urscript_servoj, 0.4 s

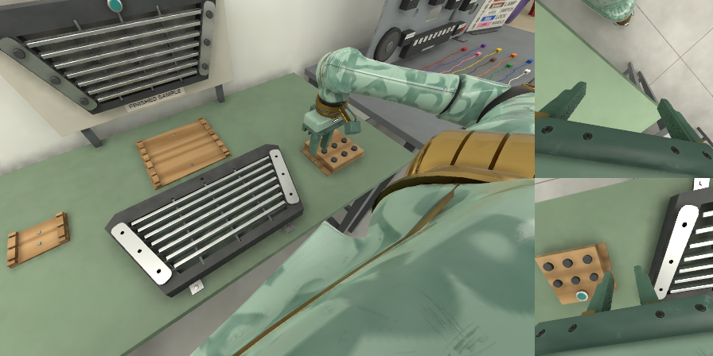R joints -21 75 22 121 113 -112 69, 324 -448 119, 1 1 -100, 13 99 1, 32. L joints 69 82 -75 137 111 -102 106, 313 328 131, 1 0 -100, -33 94 0, 110. Torso joints 366. Base. Head -44 53. Camera 110 -52 544, 44 -42 -80, -69 -72 0
servoj([-0.3687, 1.3152, 0.3901, 2.1187, 1.9763, -1.9540, 1.2087]) # right
rq_move(181) # right
servoj([1.2036, 1.4290, -1.3059, 2.3875, 1.9339, -1.7833, 1.8494]) # left
rq_move(1) # left
set_torso([0.366])
set_base([0.000, 0.000, 0.0000])
set_head([-0.7603, 0.9195])

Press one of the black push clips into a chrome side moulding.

servoj([-0.4337, 1.1050, 0.5080, 1.9714, 1.8494, -2.0430, 1.0053]) # right
servoj([1.2009, 1.4275, -1.3079, 2.3849, 1.9289, -1.7807, 1.8476]) # left
rq_move(0) # left
set_torso([0.367])
set_base([0.000, 0.000, 0.0002])
set_head([-0.7586, 0.9195])
